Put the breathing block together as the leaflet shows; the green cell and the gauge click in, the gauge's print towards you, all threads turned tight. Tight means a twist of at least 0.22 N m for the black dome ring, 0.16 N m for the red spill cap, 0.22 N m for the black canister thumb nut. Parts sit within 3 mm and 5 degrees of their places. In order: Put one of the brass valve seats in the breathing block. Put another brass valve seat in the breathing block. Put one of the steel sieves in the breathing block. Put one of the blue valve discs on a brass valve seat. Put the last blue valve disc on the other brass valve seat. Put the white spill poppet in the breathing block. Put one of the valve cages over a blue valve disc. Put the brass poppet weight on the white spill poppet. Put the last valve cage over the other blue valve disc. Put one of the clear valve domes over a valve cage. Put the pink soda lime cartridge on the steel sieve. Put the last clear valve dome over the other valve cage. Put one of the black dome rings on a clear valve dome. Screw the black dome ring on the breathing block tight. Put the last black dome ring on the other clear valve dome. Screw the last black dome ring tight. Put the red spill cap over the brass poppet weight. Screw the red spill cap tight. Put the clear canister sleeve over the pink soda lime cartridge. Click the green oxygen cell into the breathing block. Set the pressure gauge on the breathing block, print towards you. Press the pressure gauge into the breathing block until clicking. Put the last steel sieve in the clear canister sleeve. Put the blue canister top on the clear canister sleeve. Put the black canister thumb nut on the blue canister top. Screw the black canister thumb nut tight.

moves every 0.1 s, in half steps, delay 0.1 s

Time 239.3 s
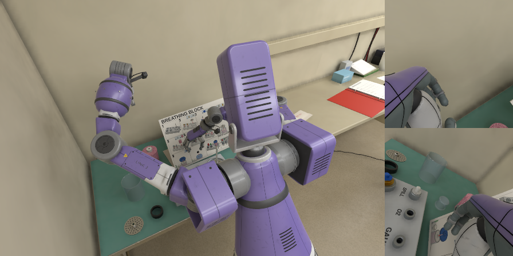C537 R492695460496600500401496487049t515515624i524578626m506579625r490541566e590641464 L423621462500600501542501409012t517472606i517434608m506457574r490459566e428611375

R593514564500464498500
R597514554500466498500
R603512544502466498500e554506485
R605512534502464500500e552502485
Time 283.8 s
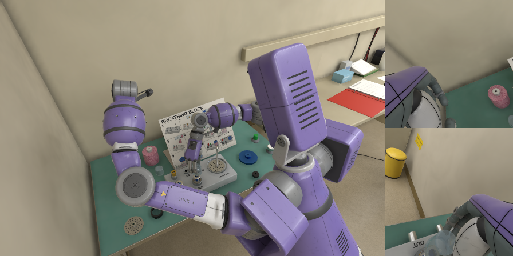C537 R492687420501600499459500409036t515520624i524572625m506571625r490543556e570641457 L430622419500600500564500423012t517472606i517434608m506457574r490459566e457611336

hold
hold
R502514500
R502526498
R500534498
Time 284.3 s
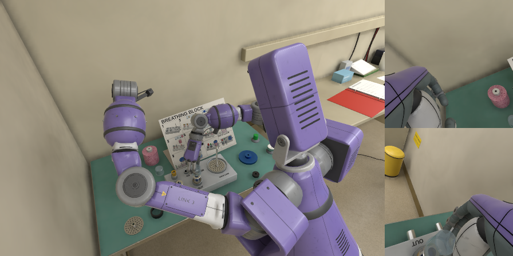C537 R491689420500600500459500409036t515520624i524572625m506571625r490543556e570642457 L430622419500600500564500423012t517472606i517434608m506457574r490459566e457611336

R498536498
R500538500
R502538500
R500534500
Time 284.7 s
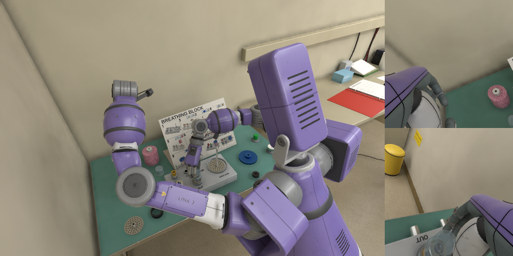C537 R491696419500600500459500409036t515520624i524572625m506571625r490543556e570646456 L430622419500600500564500423012t517472606i517434608m506457574r490459566e457611336

R500530500
Re498500500
R500506500
hold
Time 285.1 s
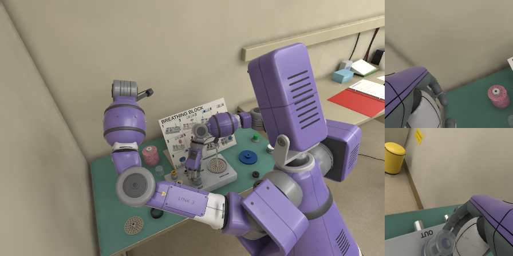C537 R491702419500600500459500409036t515520624i524572625m506571625r490543556e570648456 L430622419500600500564500423012t517472606i517434608m506457574r490459566e457611336

hold
Rt500509499i500495499m500497499
Rt500503500i500498500m500499500
Rt500499500i500501500m500501500
Ri500502500
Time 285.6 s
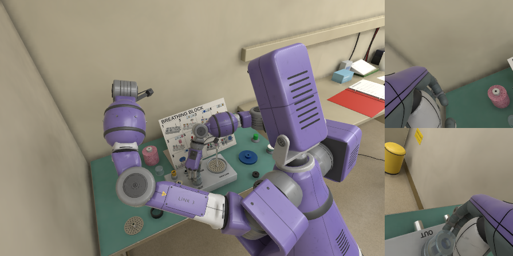C537 R491702419500600500459500409037t514519625i524572625m506571625r490543556e570648456 L430622419500600500564500423012t517472606i517434608m506457574r490459566e457611336

Rt500498500i500502500m500502500
R500502500t500498500i500503500m500503500
Rt500495500i500506500m500506500r500499502
Rt501495500i500507500m500507500r500499505
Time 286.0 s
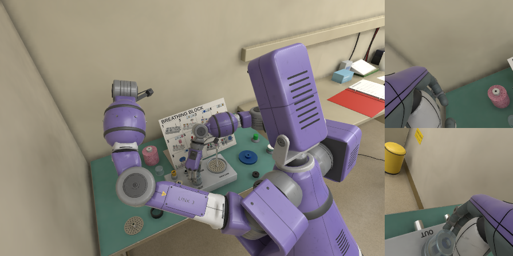C537 R491702419500600500459500409042t514517625i524574626m506574625r490543556e570648456 L430622419500600500564500423012t517472606i517434608m506457574r490459566e457611336

Rm500506500r500497506
Rr500498506
Rt500499500r500499505
hold
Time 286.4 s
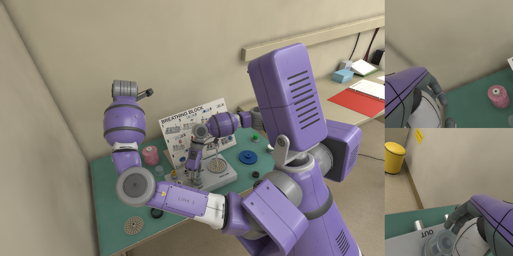C537 R491702419500600500459500409053t515513625i524581626m506581625r490540562e570648456 L430622419500600500564500423012t517472606i517434608m506457574r490459566e457611336

R500496500r500500502
R500482500
R500466500t500503500i500497500m500497500r500500501
R500458500t500504500i500498500m500499500
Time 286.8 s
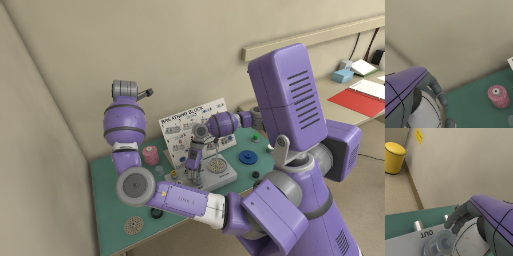C537 R491701419500600500459500409054t515512625i524581626m506581625r490540565e570648456 L430622419500600500564500423012t517472606i517434608m506457574r490459566e457611336

R500462500t500508499i499496499m500497499r500500498
R500478500t500501500i500499500m500499500r500500501
R500492500r500500501
Rr500500501
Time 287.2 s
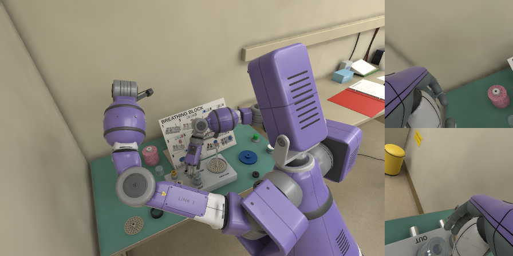C537 R491694419500600500459500409045t515518624i523578625m506579625r490540565e570644457 L430622419500600500564500423012t517472606i517434608m506457574r490459566e457611336

hold
B501500501
B507497506
B519492515
B533487526
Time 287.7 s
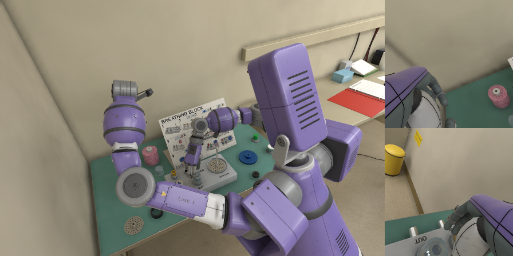C537 R491693419500600500459500409048t515516625i524578626m506579625r490540566e569644458 L429621418500600501565501424012t517472606i517434608m506457574r490459566e457611336

B546483536
B555479543
B559478547
B560477548
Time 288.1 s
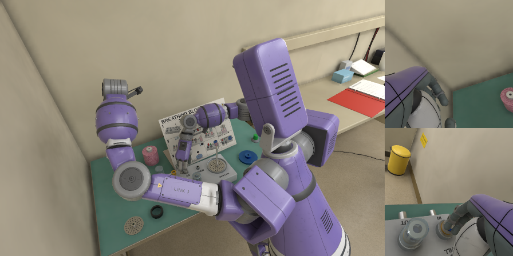C537 R478694428500600500468500405048t515516625i524578626m506579625r490540566e553644473 L417622422500600500571500430012t517472606i517434608m506457574r490459566e452611342

B556479545
B549481539
B539486531
B525491520
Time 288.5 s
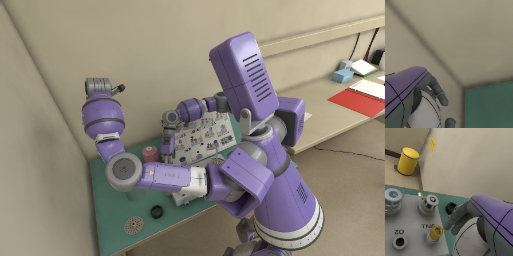C537 R460694439500600500480500402048t515516625i524578626m506579625r490540566e528644492 L400622424500600500580500440012t517472606i517434608m506457574r490459566e445611349

B511496509
hold
hold
hold
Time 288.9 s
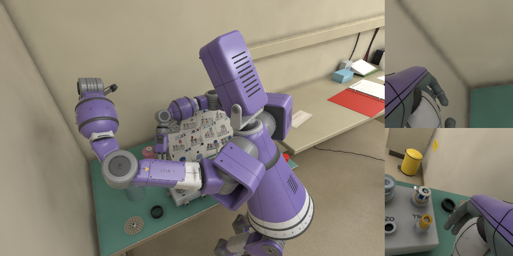C537 R454694441500600500484500401048t515516625i524578626m506579625r490540566e520644497 L394622424500600500582500443012t517472606i517434608m506457574r490459566e443611351

hold
hold
hold
hold
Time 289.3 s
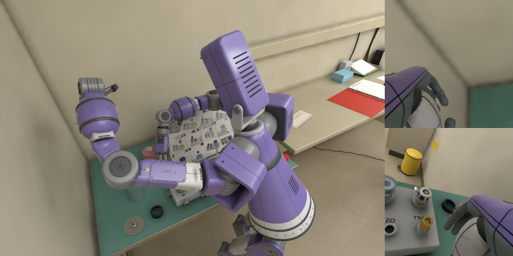C537 R454694440500600500484500401048t515516625i524578626m506579625r490540566e521644497 L395622424500600500582500443012t517472606i517434608m506457574r490459566e443611351

R492498508500514500500
R482498518500530500500
R478498524500538500500
R478498524500538500500
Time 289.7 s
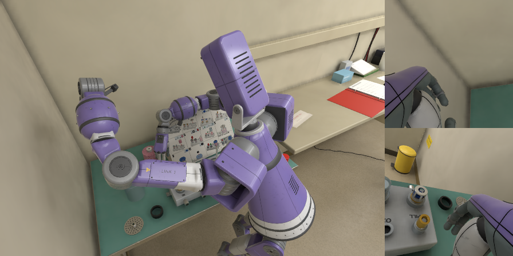C537 R453693442500600500474500403048t515516625i524578626m506579625r490540566e522644498 L395622424500600500582500443012t517472606i517434608m506457574r490459566e443611351

R478496524500538500500
R478496524500538500500
R478498522500536500500e510482510
R478498522500538502500
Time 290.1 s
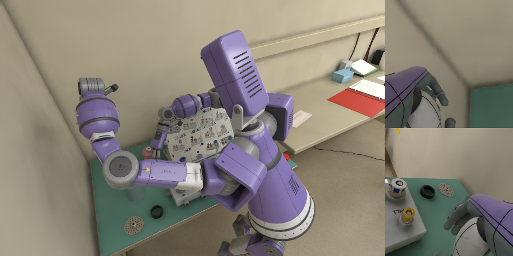C537 R448693447501600500449500414048t515516625i524578626m506579625r490540566e524643500 L395622424500600500582500443012t517472606i517434608m506457574r490459566e443611351

R478496522500538502500
R478496522500536500500
R478496524500538500500
R478498524502538500500
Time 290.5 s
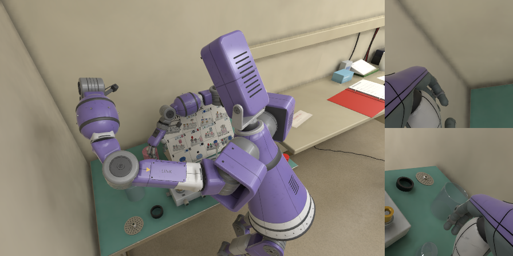C537 R444692452500600499428500430048t515516625i524578626m506579625r490540566e526639502 L395622424500600500582500443012t517472606i517434608m506457574r490459566e443611351

R478498524502538500500
R478496522500536500500
R478498522500538500500e496482498
R478498522500538500500e494480496
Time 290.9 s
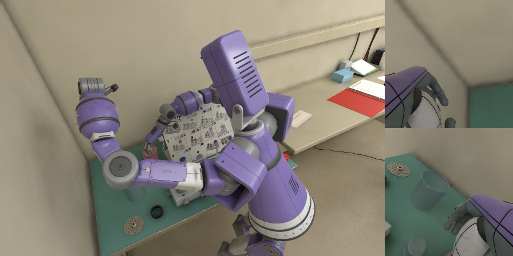C537 R439691456500600500413500451048t515516625i524578626m506579625r490540566e526637502 L395622424500600500582500443012t517472606i517434608m506457574r490459566e443611351

R478496522500538500500
R478496522500538502500
R478498524502538500500
R478498524502538500500
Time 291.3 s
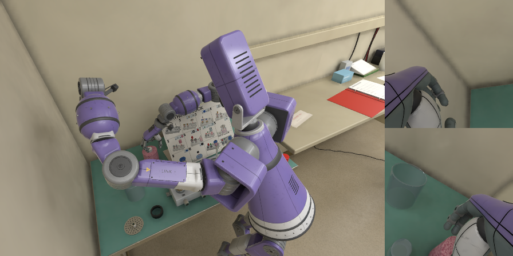C537 R435691461500600499403500476048t515516625i524578626m506579625r490540566e524633501 L395622424500600500582500443012t517472606i517434608m506457574r490459566e443611351

R478498524500538500500
R478496522500538500500
R478496522500536500500
R478496522500536500500e482490484
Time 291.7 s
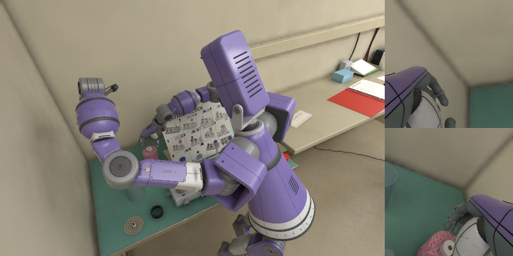C537 R430690466500600500400500504048t515516625i524578626m506579625r490540566e522633499 L395622424500600500582500443012t517472606i517434608m506457574r490459566e443611351

R478498522500538500500
R480500522502538500500
R484510518502534500500
R488520512500528500500
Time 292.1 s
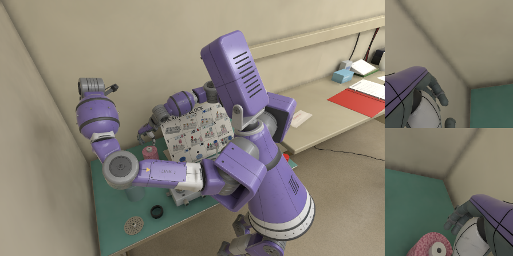C537 R426690471500600499404501529048t515516625i524578626m506579625r490540566e518631495 L395622424500600500582500443012t517472606i517434608m506457574r490459566e443611351

R494516506500516500500
hold
R500500500
hold
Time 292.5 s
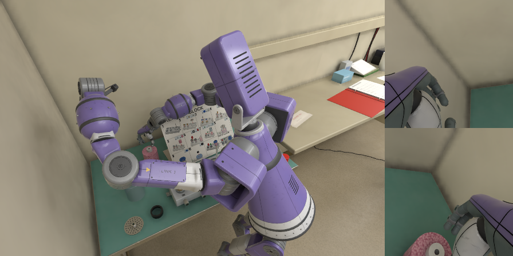C537 R424693472501600500409501542048t515516625i524578626m506579625r490540566e515633493 L395622424500600500582500443012t517472606i517434608m506457574r490459566e443611351

R500502500
R502512500
R504522502
R504534502500498500500
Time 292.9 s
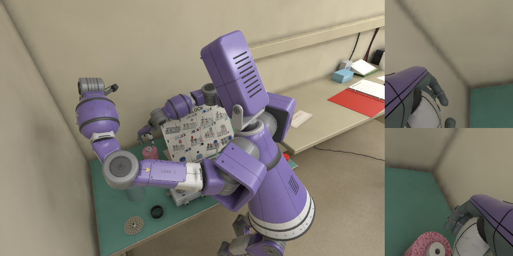C537 R425694472500600500409501542048t515516625i524578626m506579625r490540566e515633493 L395622424500600500582500443012t517472606i517434608m506457574r490459566e443611351

R504538502
R502536500e500514498
R502530500e498510498
R500518500502500502500
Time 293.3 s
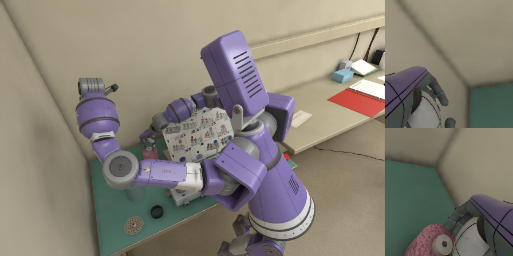C537 R425701473500600500409501541048t515516625i524578626m506579625r490540566e516637493 L395622424500600500582500443012t517472606i517434608m506457574r490459566e443611351

hold
hold
Rt500503500i500497500m500498500
Rt500505500i500495500m500495500
Rt500505500i500495500
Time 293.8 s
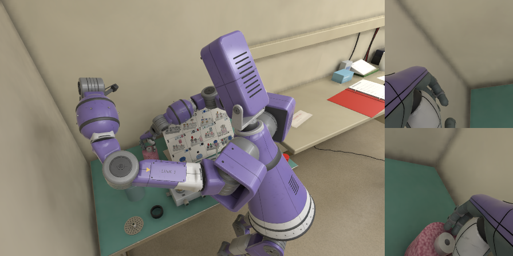C537 R425703473500600501409499541047t515516625i524578626m506578625r490540566e516638493 L395622424500600500582500443012t517472606i517434608m506457574r490459566e443611351

Rt500505500i500494500m500495500
Rt500504500i500494500m500495500
Rt500504500i500494500m500495500
Rt500505500i500494500m500495500
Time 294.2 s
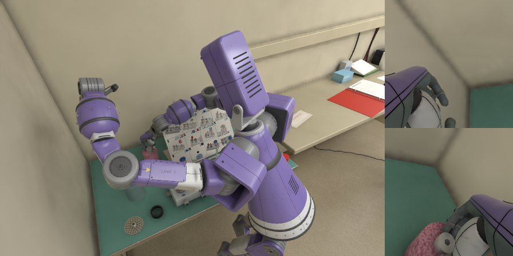C537 R425703473500600501409499541034t515522625i524570626m506572625r490540566e516638493 L395622424500600500582500443012t517472606i517434608m506457574r490459566e443611351

Rt500505500i500494500m500495500
Rt500505499i500499499m500495500
Rt500500499i499500499m500495500
Rt500502499i499496499m500500499
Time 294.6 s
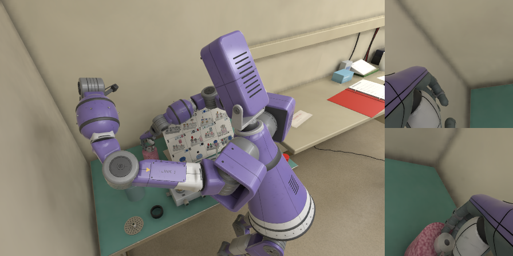C537 R425703473500600501409499541026t515526625i524567626m506566625r490540566e516638493 L395622424500600500582500443012t517472606i517434608m506457574r490459566e443611351

Rt500510498i499491499m500497499r500500499
Rt501518496i499489498m500494498r500500497
Rt502522494i498488497m500491497
Rr500500497
Ri498487497r500500497
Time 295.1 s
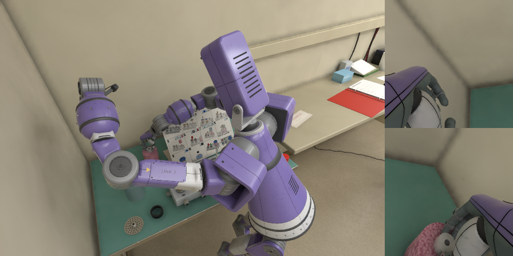C537 R425703473500600501409499541023t515527624i524566626m506564625r490540564e516638493 L395622424500600500582500443012t517472606i517434608m506457574r490459566e443611351

R500496500r500500497
R500478498500492500500r500500497
R500458496500482500500
R504442488500472500500i498488496r500501497
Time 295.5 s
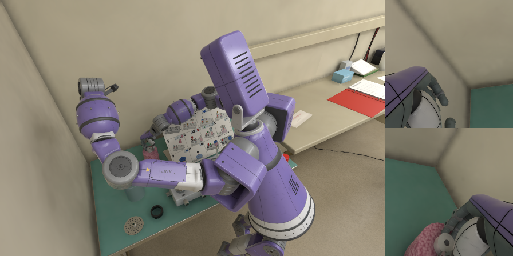C537 R426702473500600500408500539023t514527624i524565626m507564625r490540560e516637493 L395622424500600500582500443012t517472606i517434608m506457574r490459566e443611351

R510438478500466500500
R515440468500464500500
R517444462498462500500t503521494r500501499e514468512
R519450458498462498500
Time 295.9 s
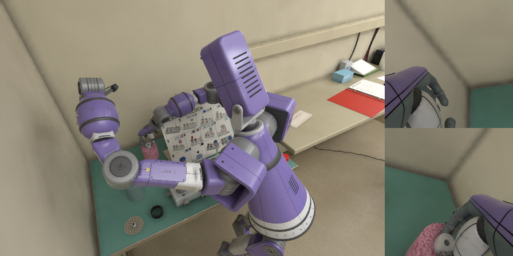C537 R427690469499600501402499518023t514527624i524565626m507564625r490541557e519632497 L395622424500600500582500443012t517472606i517434608m506457574r490459566e443611351

R519450458500462500500
R521452458500462500500r500501499
R523452462500464500500
R527452463498464498500
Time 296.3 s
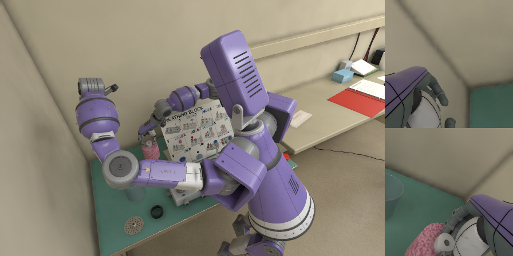C537 R431680460499600501400499491023t515527624i524566626m507564625r490542556e522627498 L395622424500600500582500443012t517472606i517434608m506457574r490459566e443611351

R533452465500462500500
R537454469500462500500
R541458473500464500500e518486512
R548458477498462498500e520488514
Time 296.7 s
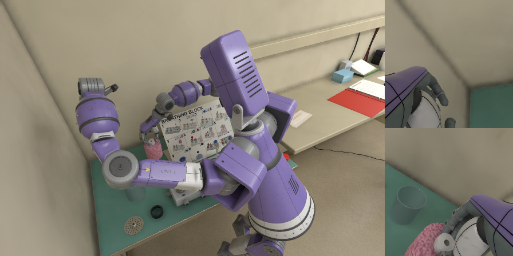C537 R438671453499600501406499465023t515527624i524566626m507564625r490543556e524625500 L395622424500600500582500443012t517472606i517434608m506457574r490459566e443611351

R550460479498462498500e520492514
R552464481500464498500e520496514
R554464483500464500500e522496514
R556466485500462500500e522498514
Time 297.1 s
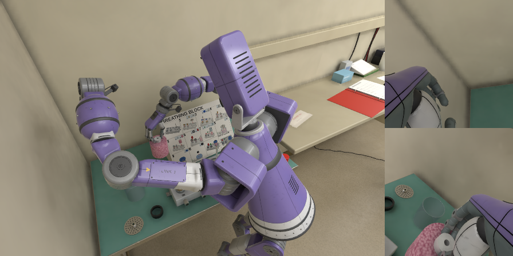C537 R448664448500600500419500442023t515527624i524566626m507564625r490543556e529623503 L395622424500600500582500443012t517472606i517434608m506457574r490459566e443611351

R558468487498462498500e522500514
R558468489500462498500t504521494e518502512
R558468491500464500500e520498512
R560470493500462500500e518500510
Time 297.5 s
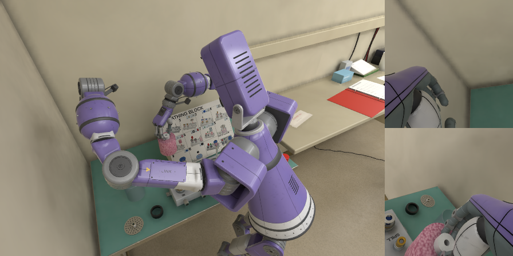C537 R459657446499600500437500422023t515527624i524566626m507564625r490543556e533623506 L395622424500600500582500443012t517472606i517434608m506457574r490459566e443611351

R560470493500462498500e518500510
R560472495500462498500e514500508
R560472495500462498500e514500508
R560472495500464498500e512498506
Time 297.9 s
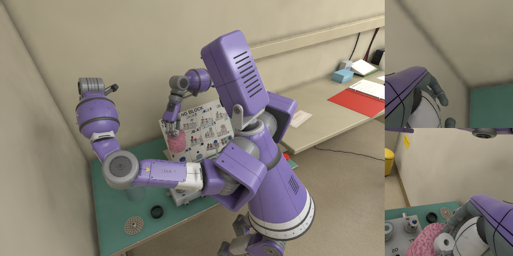C537 R472652445499600500460500408023t516527625i524566626m507564625r490543556e537623508 L395622424500600500582500443012t517472606i517434608m506457574r490459566e443611351

R560474495500464498500e512498506
R560474495500462498500e508500504
R558472497500462498500e510494504
R560472495500464498500
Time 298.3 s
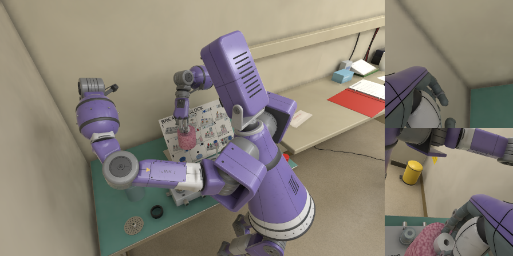C537 R484647444499600500485500401023t516527625i524566626m507564625r490543556e540623510 L395622424500600500582500443012t517472606i517434608m506457574r490459566e443611351

R560474495500464498500
R562478495500462498500
R562484495500462500500
R554506495500464500500
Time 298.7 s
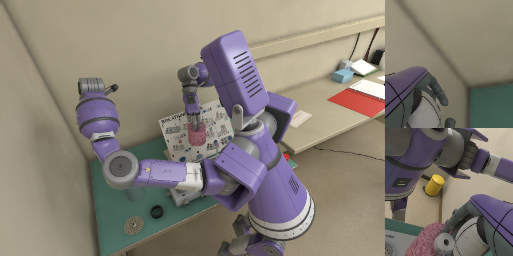C537 R497642443500600500512500401023t516527625i524566626m507564625r490543556e541622510 L395622424500600500582500443012t517472606i517434608m506457574r490459566e443611351

R546526495500464498500
R530540497500466498500e494524500
R514542498500470498500e490522498
R504528500500482500500
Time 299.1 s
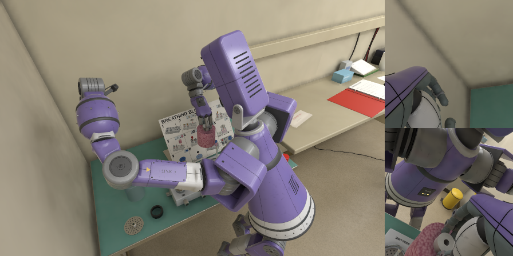C537 R506646442500600500536500407023t516527625i524566626m507564625r490543556e541626511 L395622424500600500582500443012t517472606i517434608m506457574r490459566e443611351

hold
R500498500500500500500t501521494
hold
R502498500
